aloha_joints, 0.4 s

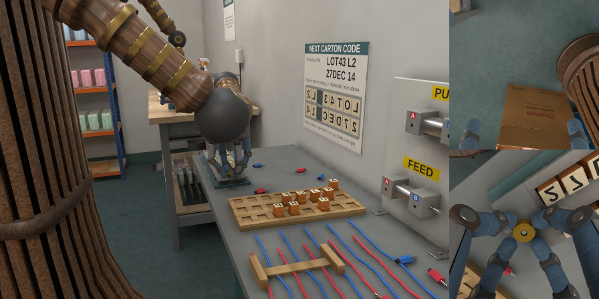R joints 5 46 -91 99 46 -96 69, 422 188 871, 1 -1 -100, 92 39 0, 33, tips 0 -26 179, 26 0 179, 0 26 179, -27 0 179. L joints 107 119 -142 115 106 -34 143, 211 744 1022, 0 0 -100, 93 -38 0, 195, tips 0 110 179, 110 0 179, 0 -110 179, -110 0 179. Torso joints 475. Base. Camera 413 -862 1271, -1 96 -30, 100 -1 -5
[1.862, 2.083, -2.479, 2.001, 1.852, -0.593, 2.491, 1.00, 0.000, 0.110, 0.179, 0.110, 0.000, 0.179, 0.000, -0.110, 0.179, -0.110, 0.000, 0.179, 0.081, 0.804, -1.583, 1.729, 0.797, -1.683, 1.206, 0.17, 0.000, -0.026, 0.179, 0.026, 0.000, 0.179, 0.000, 0.026, 0.179, -0.027, 0.000, 0.179, 0.475, 0.000, 0.000, 0.000]

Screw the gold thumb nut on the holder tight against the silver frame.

[1.864, 2.084, -2.478, 2.002, 1.853, -0.593, 2.490, 1.00, 0.000, 0.110, 0.179, 0.110, 0.000, 0.179, 0.000, -0.110, 0.179, -0.110, 0.000, 0.179, 0.078, 0.853, -1.621, 1.726, 0.853, -1.647, 0.959, 0.05, 0.000, -0.020, 0.179, 0.019, 0.000, 0.179, 0.000, 0.020, 0.179, -0.019, 0.000, 0.179, 0.475, 0.000, 0.000, 0.000]
